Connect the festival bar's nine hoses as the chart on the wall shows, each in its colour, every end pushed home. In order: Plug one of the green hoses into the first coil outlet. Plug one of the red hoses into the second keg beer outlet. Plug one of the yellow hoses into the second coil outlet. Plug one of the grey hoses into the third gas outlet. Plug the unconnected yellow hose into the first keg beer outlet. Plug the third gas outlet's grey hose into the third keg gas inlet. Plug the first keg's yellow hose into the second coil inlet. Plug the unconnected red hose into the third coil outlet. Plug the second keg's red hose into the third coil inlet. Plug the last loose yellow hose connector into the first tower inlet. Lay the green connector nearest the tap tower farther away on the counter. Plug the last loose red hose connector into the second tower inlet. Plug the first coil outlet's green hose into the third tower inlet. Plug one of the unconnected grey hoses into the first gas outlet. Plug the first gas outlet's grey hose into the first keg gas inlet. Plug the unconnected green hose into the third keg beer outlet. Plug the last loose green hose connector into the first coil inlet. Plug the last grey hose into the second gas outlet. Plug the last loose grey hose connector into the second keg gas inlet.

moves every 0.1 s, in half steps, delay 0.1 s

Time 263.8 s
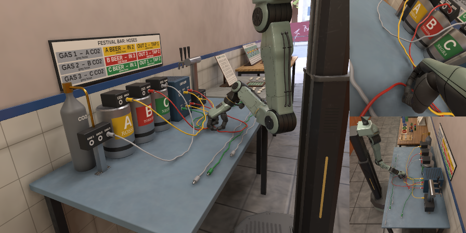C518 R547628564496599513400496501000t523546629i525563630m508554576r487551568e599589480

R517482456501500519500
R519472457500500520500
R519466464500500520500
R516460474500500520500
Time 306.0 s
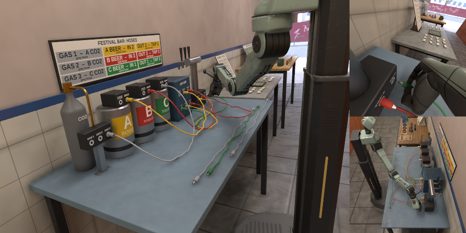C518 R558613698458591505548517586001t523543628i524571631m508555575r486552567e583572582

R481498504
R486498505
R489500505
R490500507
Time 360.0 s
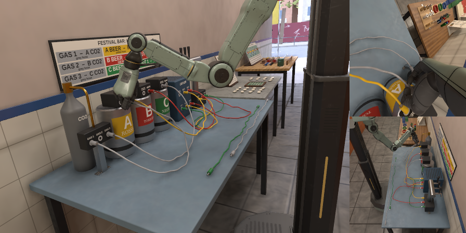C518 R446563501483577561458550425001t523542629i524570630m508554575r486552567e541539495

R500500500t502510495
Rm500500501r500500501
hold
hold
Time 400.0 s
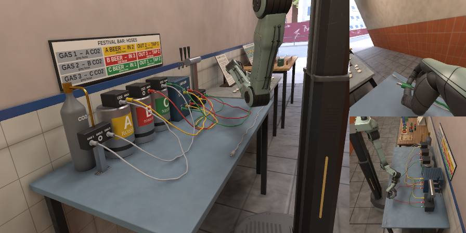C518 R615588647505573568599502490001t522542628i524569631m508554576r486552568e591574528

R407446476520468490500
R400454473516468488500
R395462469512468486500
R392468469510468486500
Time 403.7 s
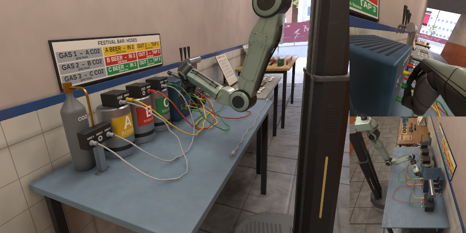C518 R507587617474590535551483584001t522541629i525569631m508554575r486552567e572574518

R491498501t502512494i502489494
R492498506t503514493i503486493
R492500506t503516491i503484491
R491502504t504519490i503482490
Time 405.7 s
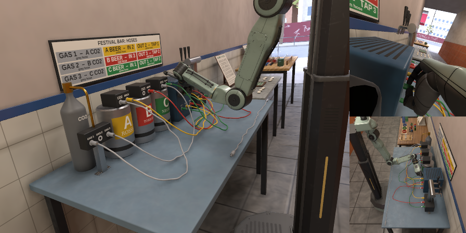C518 R503587619474590536554483582000t517542628i524569631m508554575r486552567e567572521

R498500504
R506502498
R511504495
R511502495
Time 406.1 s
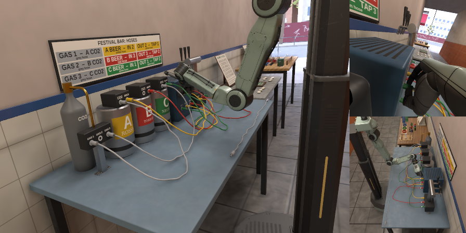C518 R504587619473589536553482583001t519542628i524569631m508554575r486552567e568573520

hold
R509502496
hold
hold
R506502498t502512494i502488493
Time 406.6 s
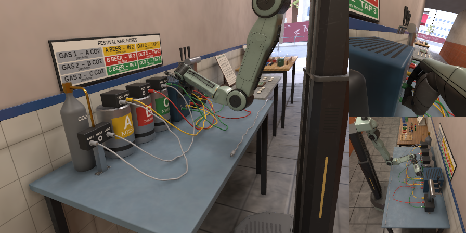C518 R504587618473589536553482583001t521542628i524569631m508554575r486552567e569573519

R500502497t499500500i500499500
Rt500499500i500501500
R503502498
R505500497t501499500i500501500
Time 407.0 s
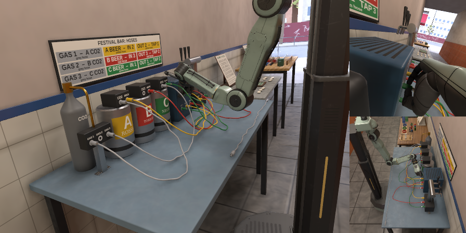C518 R504587618474590536553482583003t520540629i524570632m508554575r486552567e569573520

R508494494
R510486490t500495500i500505499m500500501r500500501
R515478487i499507499m500499506r500498506
R523474481t501497500i499505499m500497509r500497508
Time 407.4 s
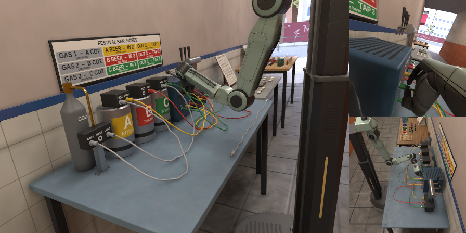C518 R506585617474590536553483583007t521537629i524573631m508554576r486552567e570573519

R536470474498498501500t501501500i499501500m500498509r500497508
R559470463496488501500i500499500m500500507r500499506
R580478453494476499500m500501505r500500505
R591492445493468500500
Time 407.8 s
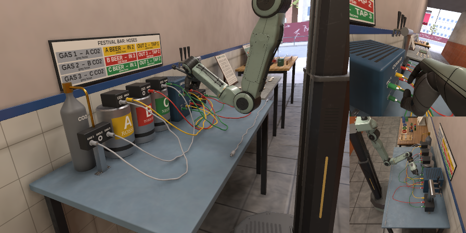C518 R516579610471590532548484586008t522537629i523576631m508552587r486548577e576576515

R593504441490462500500m499500502
R585516440490460500500
R573524441490460500500m500500501
R562530439490458503500
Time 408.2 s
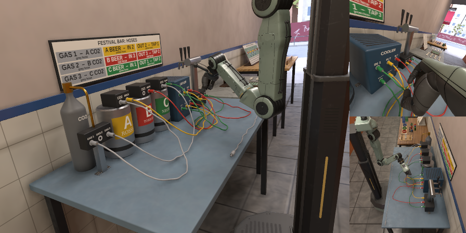C518 R535581596464592516521491597008t522537629i523576631m508552589r486549580e594579499

R552532438490458503500
R546536433490458503500
R538538426490456503500
R529538420492456503500
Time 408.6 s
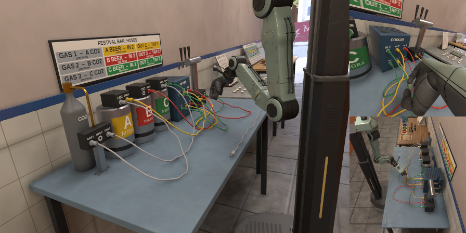C518 R546588581460592497489498599008t522537629i523576631m508552589r486549580e601577482

R523538415493456505500
R518540408493456505500
R514540402494456502500
R510538397494456502500
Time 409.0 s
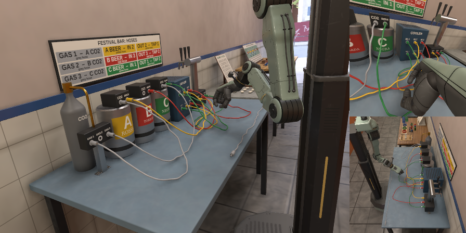C518 R551596561461590480457501590008t522537629i523576631m508552589r486549580e598573467

R507536392495458503500
R507534387497460502500
R510532383498462501500
R511530381500466500500
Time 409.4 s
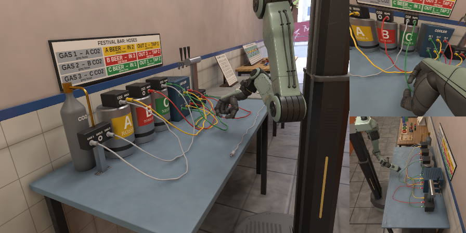C518 R553603536467589469432501573008t522537629i523576631m508552589r486549580e593567452

R513530380500468500500
R512528400500476500500
R510522429500486500500
R510518446497490500500
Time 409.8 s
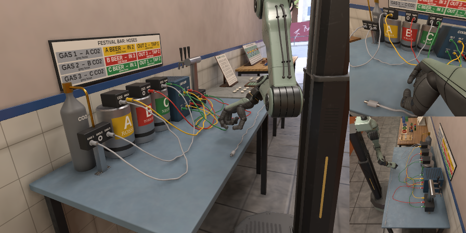C518 R556609513473590465419498558008t522537629i523576631m508552589r486549580e582556437

R511518450499492498500
R509518457499494498500
R506514467
R506514474499498498500
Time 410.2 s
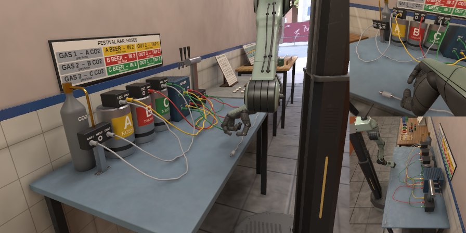C518 R557613503474590464416498555008t522537629i523576631m508552589r486549580e565550435

R507512478
R505514479499500498500
R502514482
R500514486
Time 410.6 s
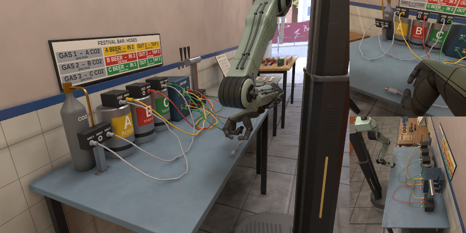C518 R558616498475590465416498555008t522537629i523576631m508552589r486549580e546547443

R500510490
R503506493
R502504496500500500500
hold
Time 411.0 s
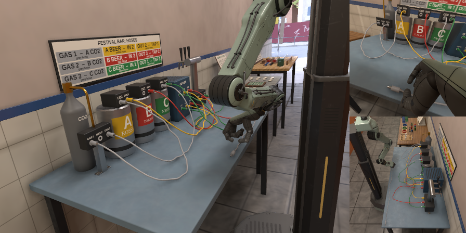C518 R558618497475590464416498555008t522537629i523576631m508552589r486549580e540546448

hold
hold
hold
hold
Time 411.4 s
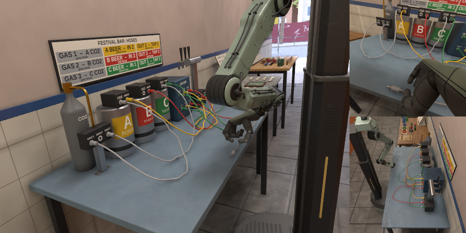C518 R558618496475590464416498555008t522537629i523576631m508552589r486549580e538546450

R494508492500498500500
R487518482500496500500
R485522479500494500500
R488522479500492500500e530492456
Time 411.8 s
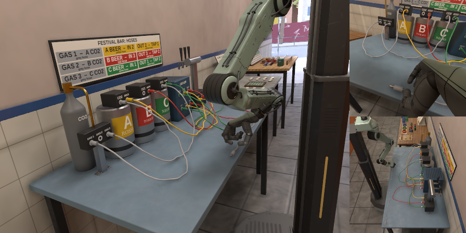C518 R556620494475590464415498553008t522537629i523576631m508552589r486549580e536545451

R489522481500492500500e559494431
R490522485e572496429
R492522489500498500500e559496448
R493518493e541498468
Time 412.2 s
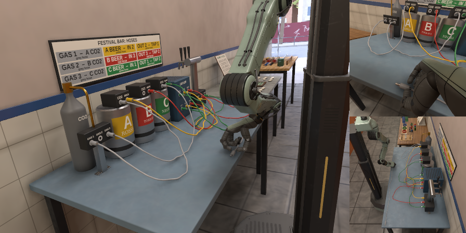C518 R554625490477590462413498549008t522537629i523576631m508552589r486549580e547544439

R493514497e531498478
Re520500486
R500502500
hold
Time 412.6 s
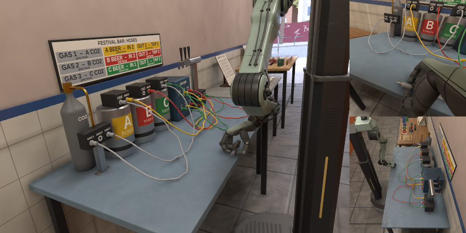C518 R553628489477590462413498549008t522537629i523576631m508552589r486549580e554544434

Rt501499500
Rt501500500i500498500
Rt501504500i501495500e508498494
R500498500t500504500i501495500e517498490
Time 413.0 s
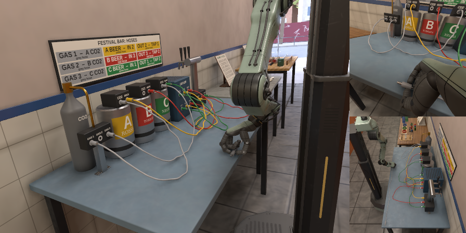C518 R553628489477590462413499549007t523537629i524575631m508552589r486549580e554544434

Ri501495500
Rt500498500i500499499
Rt500506497i501493496m500500498r500500499
Rt502515492i503485491m500499496r500500496
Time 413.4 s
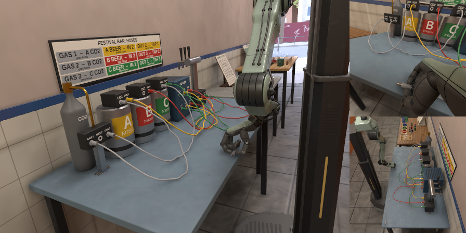C518 R553628489477590462413499549004t523539629i524571631m508553589r486549580e556544432

Rt503522488i504480488
Rt503520489m500500496r500500496
Rt503522488i503480488m500500496r500500497
Rm500500496r500500497e489502505
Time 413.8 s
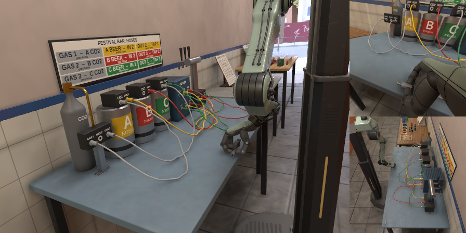C518 R553628489477590462413498549000t523541628i525569630m508552584r486549575e556544432

Rm500500496r500501497
Rm500500496r500501497e507500495
hold
Rm500501497r500501497e493500505
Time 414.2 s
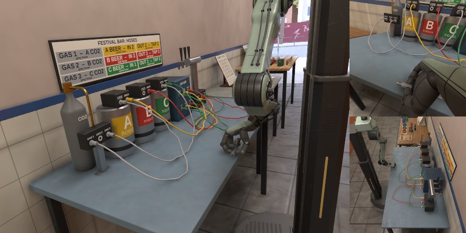C518 R553628489477590462413499549000t523542628i525569630m508552579r486550571e556544433

hold
hold
R500502500m500501498r500501498
hold
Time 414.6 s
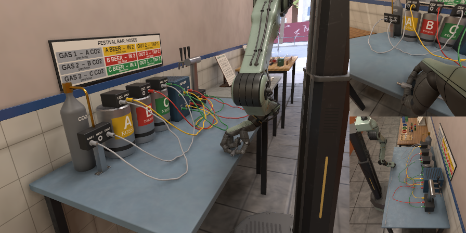C518 R553628489477590462413498549000t523542628i525569630m508553577r486550569e555544433

hold
hold
R500496500
R500486500e498486501
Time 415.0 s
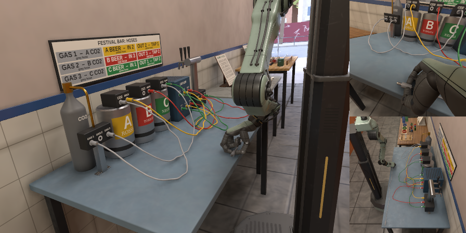C518 R553628489477590462413498549001t523542628i525569630m508554575r486551567e555544433

R500472500e500470500
R500458500e500458500
R500448500e500454497
R500450500e500454497
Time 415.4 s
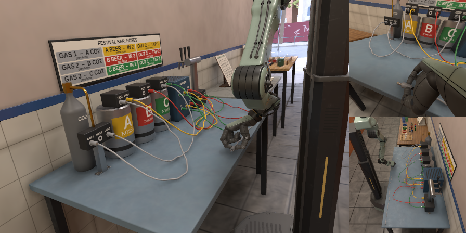C518 R553620489477590462413498549001t523542628i525569630m508554575r486551567e554538433

R500454500e499456498
R500458500e500458500
R500460500e500458500
R500460500e500458500
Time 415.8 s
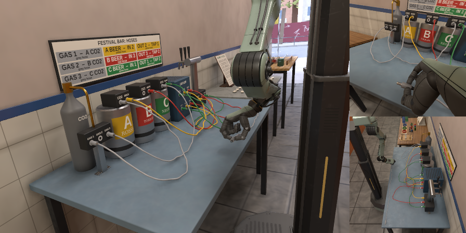C518 R553610489477590462413498549001t523542628i525569630m508554575r486551567e554528433

R500462500e500460500
R500472500e501464504
R500486500
hold
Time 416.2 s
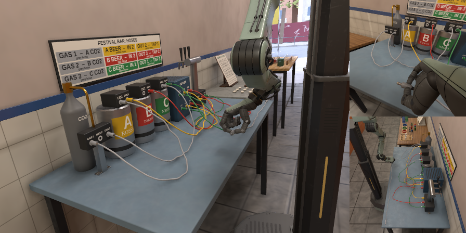C518 R553603489477590462413498549001t523542628i525569630m508554575r486551567e555520433

hold
hold
hold
R501500502498498501500e543506481
R501500502495498503500e589512466
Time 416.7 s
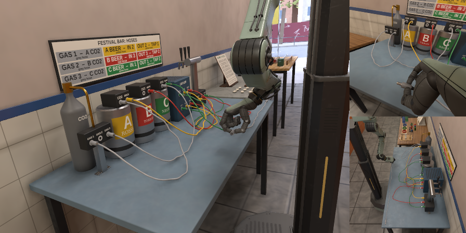C518 R553603489477590462413498549001t523542628i525569630m508554575r486551567e555519433

R498498501493498505500e601514470
R497496502493498505500e574512487
R495496503493498505500
R493500505491498504500
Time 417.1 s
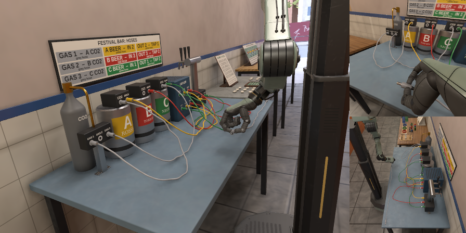C518 R553603489476587457412498547001t523542628i525569630m508554575r486551567e573522428

R496504515480494510500
R499508526466490514500
R497510541459490512500
R499514550459488507500
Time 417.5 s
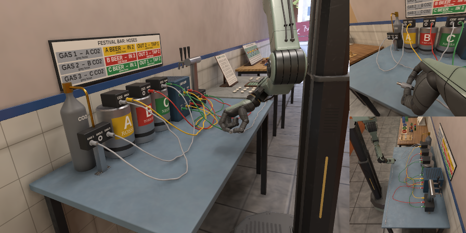C518 R552603491473578443410499543001t523542628i525569630m508554575r486551567e584531436

R493510552457488506500
R480502548458488503500
R471492538461490501500
R465482527462494495500
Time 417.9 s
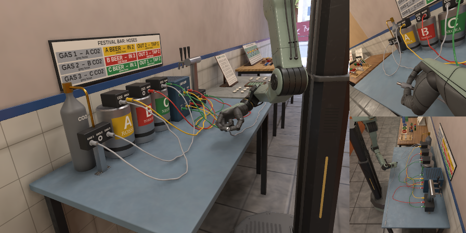C518 R550604501476554419406508533001t523542628i525569630m508554575r486551567e595546459

R463478521463498490500
R464478516466500483500
R467478512468502476500
R467476512473504473500
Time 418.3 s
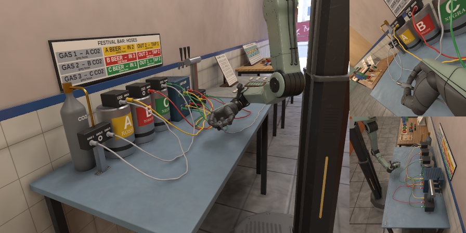C518 R542599505483531406406524525001t523542628i525569630m508554575r486551567e600550474

R467474509475504471500
R465472506476504470500
R460470499478504469500
R454468491480504465500
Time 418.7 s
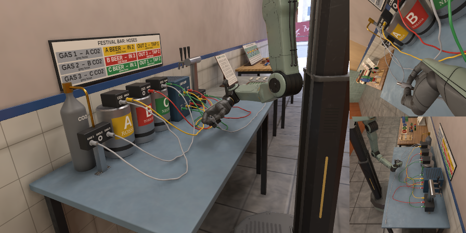C518 R535593507487515402415549519001t523542628i525569630m508554575r486551567e602552481

R451466483482506464500
R449464477482508464500
R449462473482510464500
R448462468484510464500
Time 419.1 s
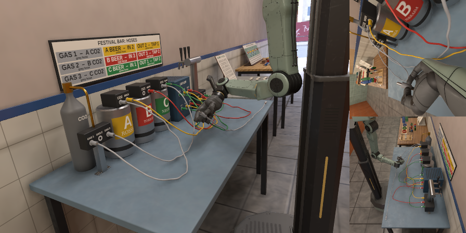C518 R524585503486504401432572513001t523542628i525569630m508554575r486551567e603552485

R447464464487512465500
R447466460490514468500
R448468458491516470500
R449468456492518469500
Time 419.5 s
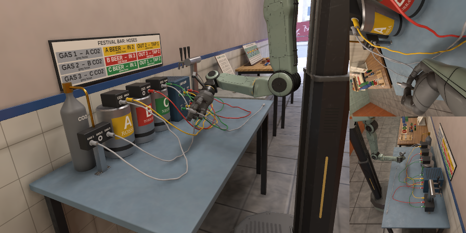C518 R512577495478499402454589509001t523542628i525569630m508554575r486551567e605553489

R447470454494522470500
R449472453492524471500
R444472449492524471500
R435470443495524476500
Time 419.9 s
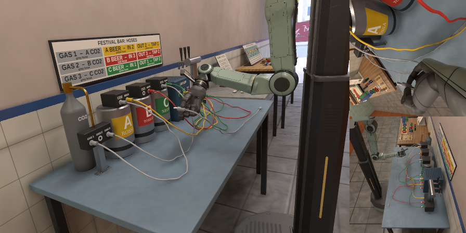C518 R500570485464500407478597508001t523542628i525569630m508554575r486551567e606553493

R427472442502522482500
R424476441507522485500
R421480444508522487500
R417488446510522486500
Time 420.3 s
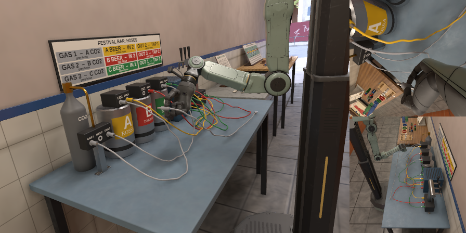C518 R484565472449507414494599511001t523542628i525569630m508554575r486551567e599554498

R415496450511520485500
R411504455512520486500
R410514463513520488500
R411526472513518488500
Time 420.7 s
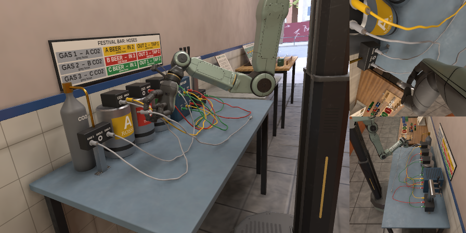C518 R465564461438519424507598518001t523542628i525569630m508554575r486551567e582553499

R411540485513516491500
R411554499515514494500
R419564514518514497500
R431566524518514497500
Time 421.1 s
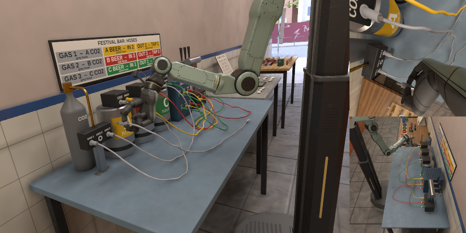C518 R445573458431530434516595526001t523542628i525569630m508554575r486551567e564549495

R443562531516512498500t505521488i504480489
R453554531513510501500
R465542527510508500500t503522488i505478487
R475524523507506500500
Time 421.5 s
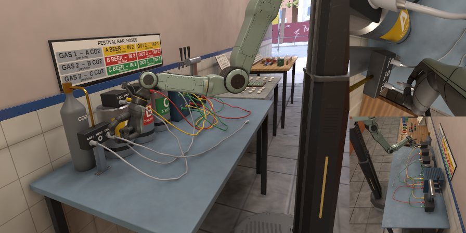C518 R431587463427537443520592534000t524542628i524569631m508554575r486551567e555545493

R484512516504504499500
R491506509
R495502503
hold
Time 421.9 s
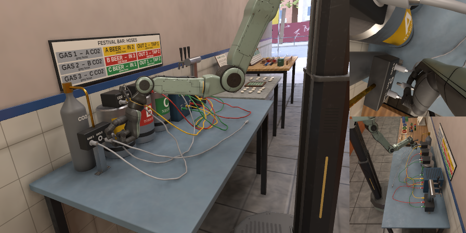C518 R427590466425539447521591537000t523542628i524569631m508554575r486551567e552544493

hold
hold
hold
hold
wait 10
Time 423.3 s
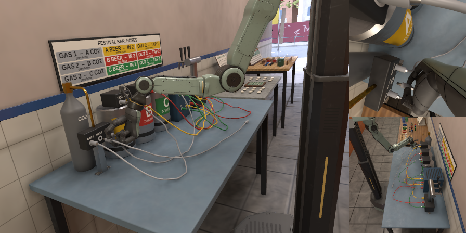C518 R427590466425539447521591537001t523542628i524569631m508554575r486551567e551544493

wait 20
R493502507
R489502513
R487502512
R487502509
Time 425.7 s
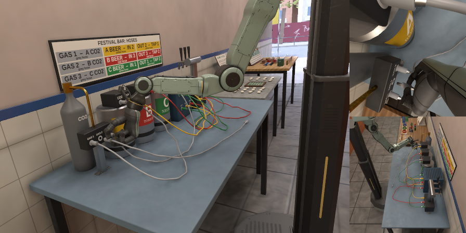C518 R426590467425539447521591537001t523542628i524569631m508554575r486551567e550544493

R487500509
R489500508
R489498505500502500500
R488498504499504498500
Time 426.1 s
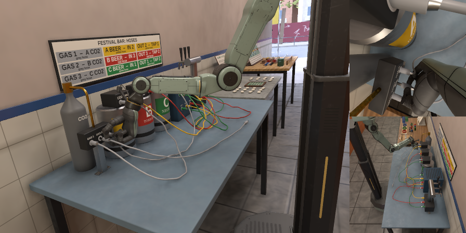C518 R424591469425539447522591536001t523542628i524569631m508554575r486551567e548543494

R488498504
R489496505
R489496508501498502500
R490496510
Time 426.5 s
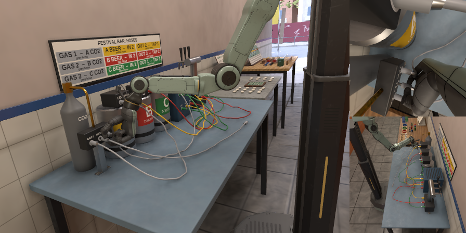C518 R423590469424540449524591535001t522542628i524569631m508554575r486551567e547542493

R490498510
R489500508
hold
hold
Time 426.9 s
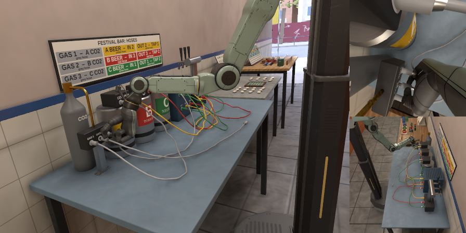C518 R422590469423540450524590535001t522542628i524569631m508554575r486551567e547542493

R490496507500498500500
R490496507499498498500
R487496507
R487498507
